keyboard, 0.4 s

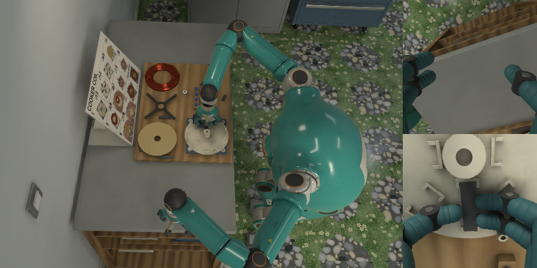R 89 1525 954, 1 100 -2, -100 1 1, 12, tips 0 -16 129, 12 14 130, -12 14 130. L -29 1401 455, 0 100 0, -92 0 39, 77, tips 0 48 146, 12 -46 147, -12 -46 147. Base. Camera 1552, 4 86 51, 100 -4 0

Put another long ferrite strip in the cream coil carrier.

R> z4 index 0 1 0 middle 0 1 0
